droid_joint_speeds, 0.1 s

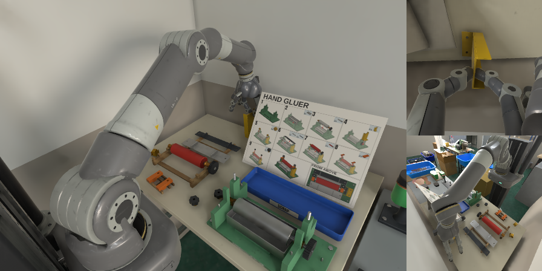R joints -20 59 -4 53 -22 68 -85, 809 215 986, 19 -5 -98, 6 100 -4, 0, tips 0 -12 175, 30 110 169, 0 8 177, -30 110 168. Torso joints 817. Base. Camera 21 -365 1518, 53 64 -55, 72 -68 -10

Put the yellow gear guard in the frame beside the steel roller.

[-0.09, -0.02, -0.01, -0.08, -0.05, 0.14, 0.03, 1.00, 0.000, 0.000, 0.000, 0.000, -0.014, 0.007, 0.000, 0.000, 0.000, 0.000, -0.023, 0.016, 0.000, 0.000, 0.000, 0.00]
